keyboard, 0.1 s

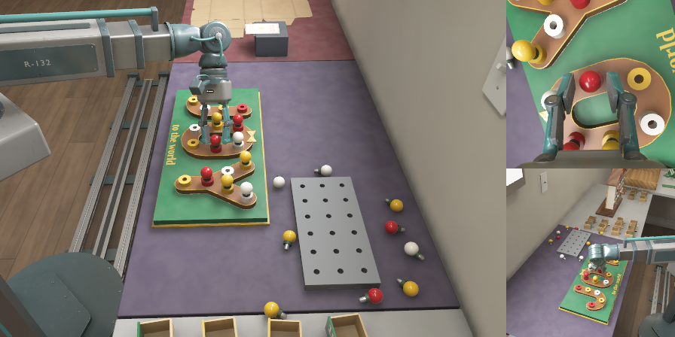R -90 628 775, 1 85 -52, -96 16 23, 39. Base. Camera 1457, 0 69 73, 100 0 0

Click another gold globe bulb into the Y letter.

> r5
